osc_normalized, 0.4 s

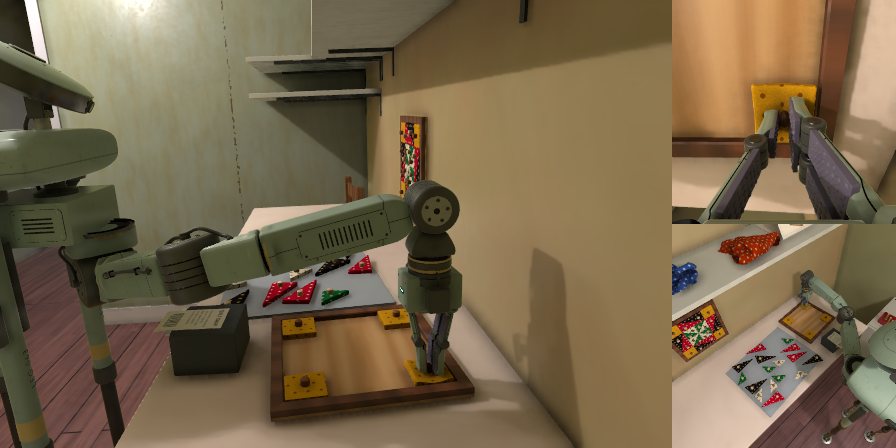R 828 -275 41, 0 0 -100, 100 8 0, 10. Base. Camera 668 -890 426, 4 97 -25, 100 -5 -4

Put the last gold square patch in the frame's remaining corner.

[0.000, 0.000, 0.000, 0.000, 0.000, 0.000, 0.62, 0.000, 0.000, 0.000]
